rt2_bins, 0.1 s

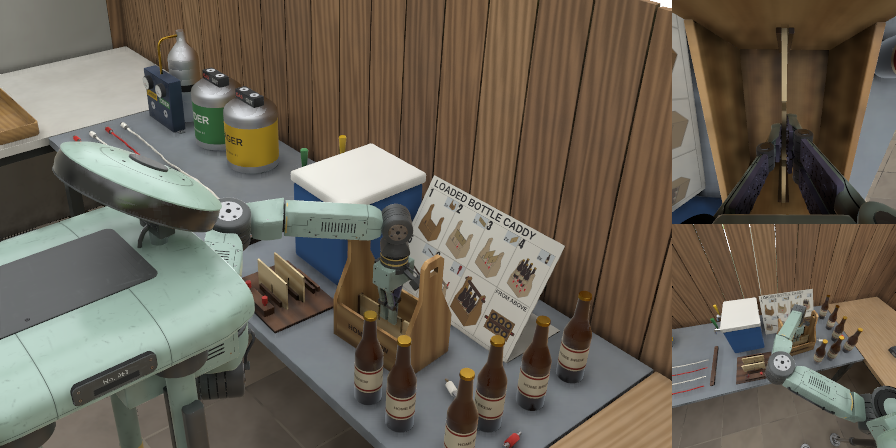R 749 98 86, 0 1 -100, -100 -9 0, 4. Base. Camera -289 -997 1261, 53 66 -53, 78 -62 0

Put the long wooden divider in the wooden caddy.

0 128 128 128 128 128 128 217 128 128 128
